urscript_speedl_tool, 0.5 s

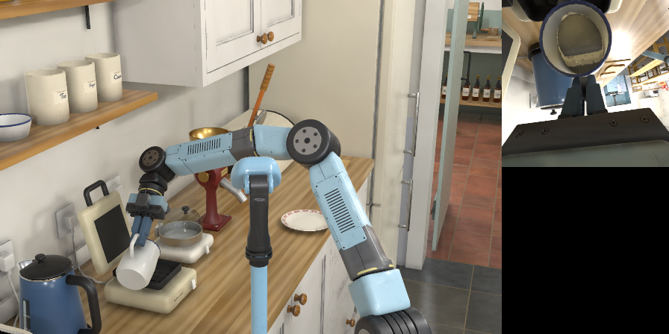R -297 744 1550, -17 66 -73, 97 0 -23, 11. Camera 1855, 0 33 94, 100 1 0

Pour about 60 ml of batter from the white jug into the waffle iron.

speedl(in_tool([0.008, -0.001, -0.019, 0.00, -0.19, 0.01]), a=5)
rq_move(254)
